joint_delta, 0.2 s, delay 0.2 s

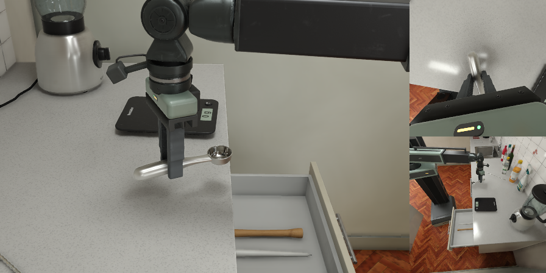R joints -67 204 1 -89 -34, 329 670 980, -1 1 -100, 98 19 0, 25. Torso joints 736. Camera -339 771 1418, 85 -20 -49, -23 -97 1

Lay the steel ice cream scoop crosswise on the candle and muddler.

R578463500498257489
